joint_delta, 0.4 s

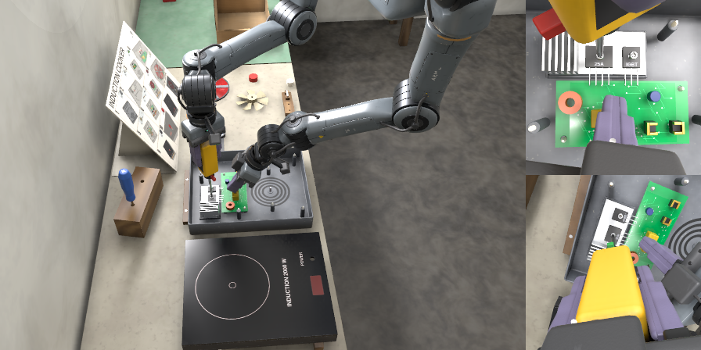R joints 15 -7 -17 75 -58 -92 150, 441 -32 972, 0 0 -100, -96 -28 0, 46. L joints -9 -9 -30 70 16 -34 -11, 378 -30 835, 46 -20 -86, -41 -91 0, 0. Torso joints 680. Base. Camera 595 901 1900, -21 -65 -73, -95 31 0

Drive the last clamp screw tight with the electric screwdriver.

R491493511516520486445490 L503499503489496505503500
